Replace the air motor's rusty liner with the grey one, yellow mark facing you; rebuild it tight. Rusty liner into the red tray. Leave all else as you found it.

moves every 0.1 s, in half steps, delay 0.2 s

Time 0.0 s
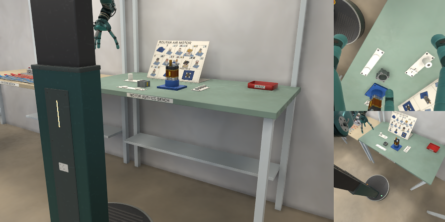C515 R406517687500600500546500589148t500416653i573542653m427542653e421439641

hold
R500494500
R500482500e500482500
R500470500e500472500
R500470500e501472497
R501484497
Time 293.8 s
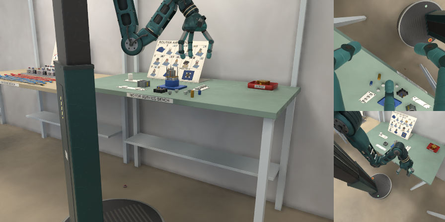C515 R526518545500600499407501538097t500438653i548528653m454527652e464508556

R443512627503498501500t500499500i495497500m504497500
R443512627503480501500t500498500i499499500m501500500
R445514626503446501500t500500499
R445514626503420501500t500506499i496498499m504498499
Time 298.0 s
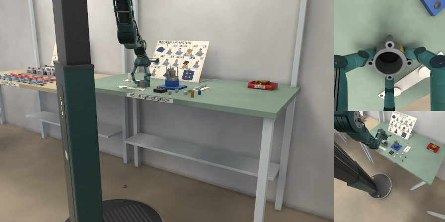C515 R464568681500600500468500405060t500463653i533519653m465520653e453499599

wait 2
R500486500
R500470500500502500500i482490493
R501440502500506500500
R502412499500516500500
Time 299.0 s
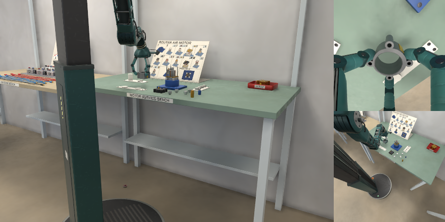C515 R465552680500600500455500411058t500464652i532518652m466520652e453499599

R588422485499596498500
R609448480497592499500
R623472476497586499500i482491494
R625488475498578501500i482491494
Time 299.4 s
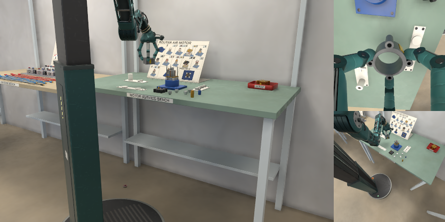C515 R476532678500600501411500454058t500464652i532518652m466520652e455494607

R614498476499568498500i482491494m521487492
R597504480499560498500i482491494m521487492
R559514487499542498500i482492494m521487492
R525518494499526498500i482492494m521487492
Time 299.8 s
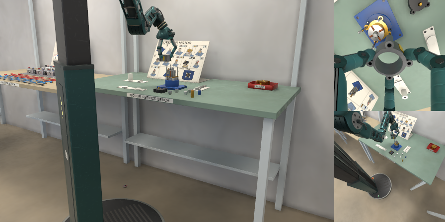C515 R500529674500600500400499508058t500464652i532518652m466520652e466487613

R503514497i482492494m521487492
R500504500500504500500i482492494m521487492
R497498499500500500500i482492494m521487492
R500496500i482492494m521487492
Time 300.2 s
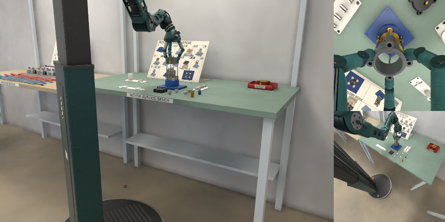C515 R509532672500600500404500529058t500464652i532518652m466520652e470484615

Ri482492494m521487492
R500500500i482492494m521487492
R499504498i482492494m521487492
R499508498500502500500i482492494m521487492
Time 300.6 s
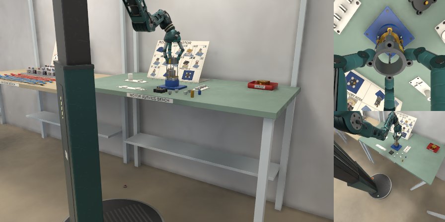C515 R508532672500600500404500530058t500464652i532518652m466520652e470484615

R499508498i482492494m521487492
R500508500i482492494m521487492
R500508500i482492494m521487492
R499508498i482493494m521487492
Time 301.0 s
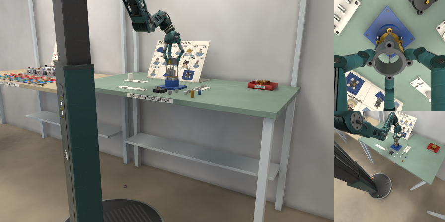C515 R508534672500600500405500530058t500464652i532518652m466520652e470484615

R499508498i482493494m521487492
R499510498i481493494m521487492
R500508500i481493494m521487492
R500508500i481493494m521487492
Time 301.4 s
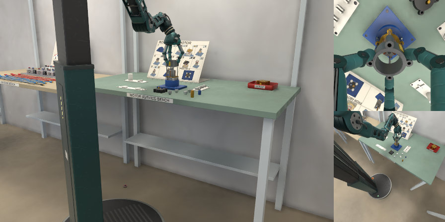C515 R508536672500600500405500530058t500464652i532518652m466520652e470485615

R500508500i481493494m521487492
R500508500i481493494m521487492
R500508500i481493494m521486492
R500508500i481493494m521486492
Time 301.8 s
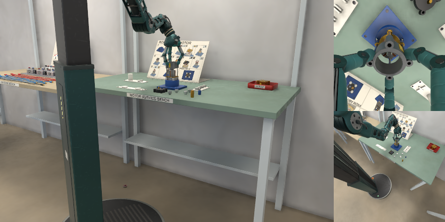C515 R508538672500600500405500530058t500464652i532518652m466520652e470485615

R499508498i481493494m521486492
R499510498i481493494m521486492
R500510500i481493494m521486492
R500508500i481493494m521486492
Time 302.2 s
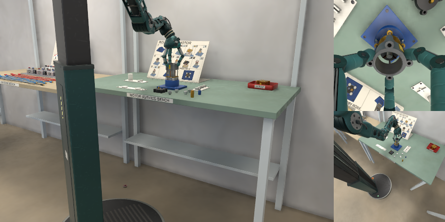C515 R508541672500600500405500530058t500464652i532518652m466520652e470485615

R500508500i481494494m521486492
R499508498i481494494m521486492
R500508500i481494494m521486492
R500508500i481494494m521486492
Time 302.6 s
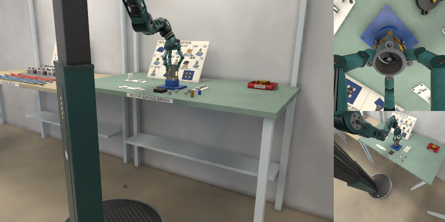C515 R508543672500600500405500530058t500464652i532518652m466520652e470485615

R500510500i481494494m521486492
R499508498i481494494m521486492
R499508498i481494494m521486492
R499508498i481494494m521486492
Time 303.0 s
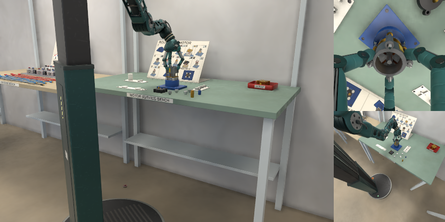C515 R508545672500600500405500530058t500464652i532518652m466520652e470484615

R500510500i482494494m521486492
R500508500i482494494m521486492
R500508500i482494494m521486491
R500508500i482494494m521486491
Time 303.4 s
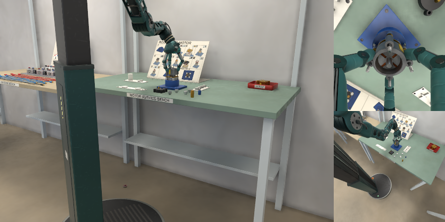C515 R508548672500600500405500530058t500464652i532518652m466520652e470484615

R500508500i482494494m521486492
R499504498i482494494m520486492
Ri482494494m520487492
Ri482495494m520486492
